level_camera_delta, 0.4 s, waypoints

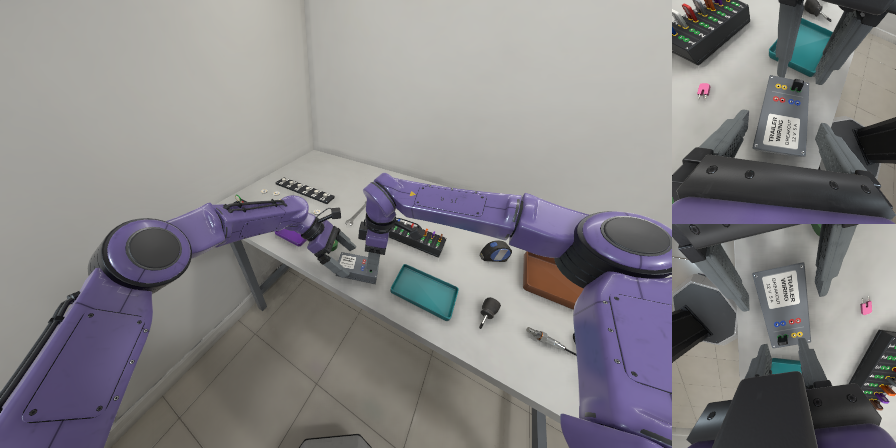R 103 475 403, 0 100 0, 25 0 97, 40. L 33 510 432, 71 68 -18, -25 -1 -97, 94. Camera 558, 0 65 76, 100 0 0

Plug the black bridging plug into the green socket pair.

R533429491500501500540 L459417511
